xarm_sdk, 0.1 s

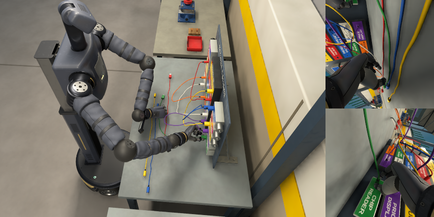R 661 -224 75, 90 -7 -44, 5 100 -6, 4, tips 17 34 124, 16 61 126, 6 45 63, -10 43 56, -22 42 51. L 431 4 26, 15 80 -58, -98 18 0, 17, tips 15 -25 124, 15 -69 125, 6 -43 74, -10 -40 66, -22 -40 59. Base. Camera 435 -960 1260, 0 62 -78, 100 -1 0
right.set_servo_cartesian([661.0, -223.6, 75.4, -172.4, 63.6, -175.8])
right.set_gripper_position(32)
right.move_thumb(17.2, 34.5, 124.3)
right.move_index(15.9, 61.4, 125.9)
right.move_middle(6.0, 44.8, 63.2)
right.move_ring(-9.7, 42.8, 55.9)
right.move_little(-21.7, 42.2, 51.2)
left.set_servo_cartesian([431.5, 4.3, 25.5, 179.8, 54.8, -100.6])
left.set_gripper_position(147)
left.move_thumb(15.0, -24.8, 124.2)
left.move_index(15.3, -69.4, 125.3)
left.move_middle(6.0, -43.4, 74.2)
left.move_ring(-9.7, -40.0, 66.3)
left.move_little(-21.7, -40.0, 58.6)
base.move(0.0, 0.0, 0.0)

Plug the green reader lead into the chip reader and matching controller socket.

right.set_servo_cartesian([665.8, -224.8, 76.4, -172.3, 63.9, -175.9])
right.set_gripper_position(0)
right.move_thumb(19.2, 69.8, 107.2)
right.move_index(22.9, 25.2, 106.8)
right.move_middle(6.0, 44.7, 63.3)
right.move_ring(-10.4, 42.6, 56.0)
right.move_little(-21.4, 42.2, 50.9)
left.set_servo_cartesian([432.6, 8.1, 32.4, 179.7, 54.8, -100.7])
left.set_gripper_position(143)
left.move_thumb(14.9, -25.0, 124.2)
left.move_index(15.3, -69.5, 125.3)
left.move_middle(5.7, -43.9, 74.1)
left.move_ring(-9.8, -40.2, 65.6)
left.move_little(-21.6, -39.0, 59.2)
base.move(0.3, 0.0, 0.0)
